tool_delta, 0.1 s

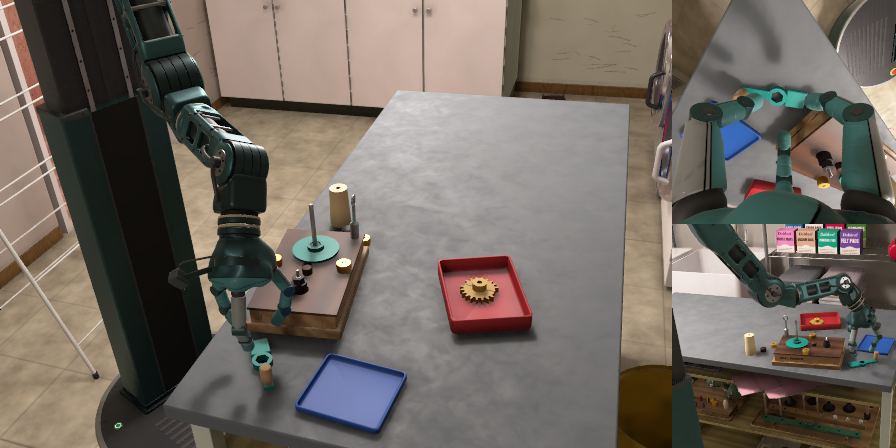R -174 676 829, 0 100 1, 10 -1 100, 57, tips 0 -37 153, 32 18 152, -32 18 152. Base. Camera 747, -4 52 85, 100 7 0

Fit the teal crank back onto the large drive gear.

R500500504501500500501t500501500i500500500m500500500 B500500500
